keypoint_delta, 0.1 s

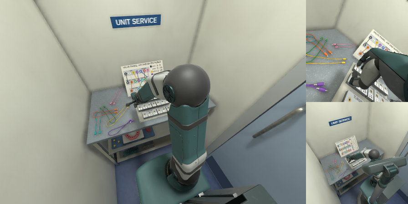R -144 577 521, -17 98 7, -35 -13 93, 12, tips 17 28 108, 17 66 108, 6 44 74. Base. Head -19 47. Camera 740, 0 73 68, 100 0 0

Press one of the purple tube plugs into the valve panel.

R500500500502501496498500505t500499499i500501500m500500500 B500500500
